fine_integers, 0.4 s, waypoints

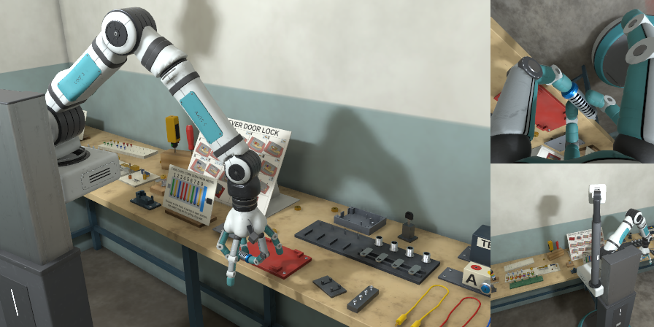R 152 -532 90, 0 0 -100, 18 98 0, 28, tips 0 -15 131, 88 -29 145, 15 20 132, -15 20 132, -88 -29 145. Base. Camera -742 -1135 750, 78 52 -35, 54 -84 -5
15223,-53217,8978,2869,31275,75,2769,0,-1504,13119,8849,-2909,14496,1507,2031,13197,-1530,2002,13157,-8849,-2908,14496,0,0,0

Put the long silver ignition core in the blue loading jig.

15229,-53193,8998,2874,31280,75,1288,0,-1380,12976,8896,-2951,14537,926,1902,12981,-933,1889,12887,-8896,-2950,14537,1903,7476,-15
